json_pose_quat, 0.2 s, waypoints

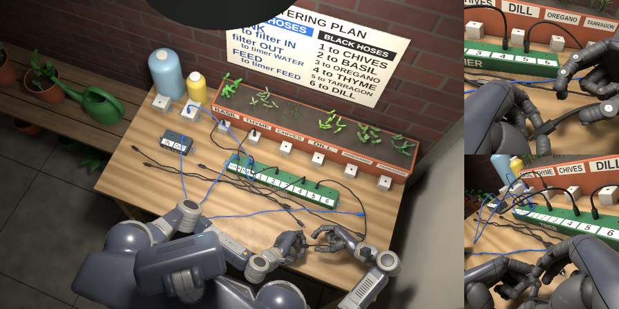R 359 -274 952, -43 75 -51, 88 47 -4, 28, tips 15 25 125, 24 68 125, 6 68 125, -10 40 66, -21 39 59. L 344 -245 899, 21 -71 -68, -97 -26 -3, 1, tips 18 -35 106, 19 -57 108, 7 -45 63, -11 -43 56, -22 -42 51. Base. Camera -50 -156 2372, 39 17 -91, 37 -93 -2
{"right": {"position": [0.359, -0.274, 0.952], "rotation": [0.434, -0.455, -0.740, -0.239], "gripper": 0.028, "thumb": [0.015, 0.025, 0.125], "index": [0.024, 0.068, 0.125], "middle": [0.006, 0.068, 0.125], "ring": [-0.010, 0.040, 0.066], "little": [-0.021, 0.039, 0.059]}, "left": {"position": [0.344, -0.245, 0.899], "rotation": [0.235, 0.724, -0.560, 0.327], "gripper": 0.001, "thumb": [0.018, -0.035, 0.106], "index": [0.019, -0.057, 0.108], "middle": [0.007, -0.045, 0.063], "ring": [-0.011, -0.043, 0.056], "little": [-0.022, -0.042, 0.051]}, "base": [0.000, 0.000, 0.000]}

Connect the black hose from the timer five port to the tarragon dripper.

{"right": {"position": [0.356, -0.269, 0.951], "gripper": 0.027, "middle": [0.006, 0.069, 0.126], "ring": [-0.010, 0.041, 0.066]}, "left": {"position": [0.344, -0.246, 0.900], "rotation": [0.258, 0.724, -0.526, 0.363], "thumb": [0.018, -0.041, 0.103], "index": [0.020, -0.051, 0.104], "middle": [0.007, -0.044, 0.063], "little": [-0.021, -0.041, 0.052]}}
